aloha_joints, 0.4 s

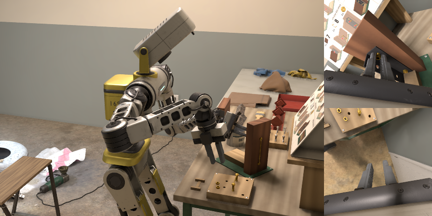R joints 69 85 -53 123 87 -91 141, 385 -360 1053, 30 -1 -95, 93 -23 30, 24. L joints 8 14 -35 125 -15 -50 -35, 482 44 987, 93 -31 -20, -31 -35 -88, 12. Torso joints 427. Base. Camera 477 -1584 1667, -21 92 -33, 97 22 0
[0.132, 0.247, -0.613, 2.189, -0.261, -0.880, -0.619, 0.11, 1.210, 1.488, -0.927, 2.155, 1.510, -1.582, 2.455, 0.22, 0.427, 0.000, 0.000, 0.000]

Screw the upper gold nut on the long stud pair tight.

[0.059, 0.308, -0.683, 2.039, -0.954, -0.512, -0.684, 0.07, 1.209, 1.488, -0.927, 2.156, 1.509, -1.581, 2.457, 0.22, 0.427, 0.000, 0.000, 0.000]
